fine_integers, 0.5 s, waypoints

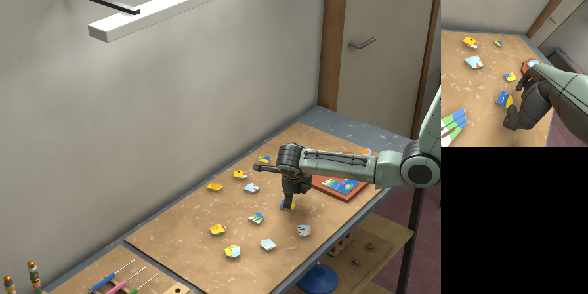R 528 48 48, 0 0 -100, 37 -93 0, 26, tips 22 25 129, 22 87 131, 8 52 90, -13 49 79. Base. Camera -359 1302 1227, 58 -61 -54, -74 -68 -2
52828,4795,4765,-30828,-5876,52,2565,2184,2512,12859,2209,8724,13051,803,5250,8989,-1339,4872,7935,0,0,0

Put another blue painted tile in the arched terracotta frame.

54414,5344,2141,-30847,-5849,-14,2386,2184,2712,12859,2209,8524,13051,803,5320,8940,-1342,4871,7945,-1,0,1
